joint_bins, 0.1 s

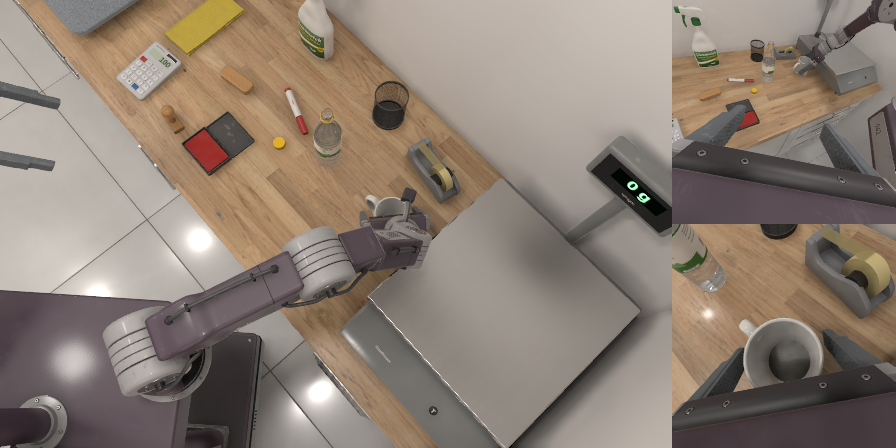R joints 61 73 69 53 39 67, 422 -572 52, 52 8 -85, 16 -99 0, 110. L joints 12 17 110 57 72 58, 418 51 382, 11 -79 -61, -99 -15 2, 110. Torso joints 843. Camera 4 -474 1246, 31 2 -95, 6 -100 0

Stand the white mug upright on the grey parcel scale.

128 128 128 128 128 128 162 128 128 128 128 128 128 255 128
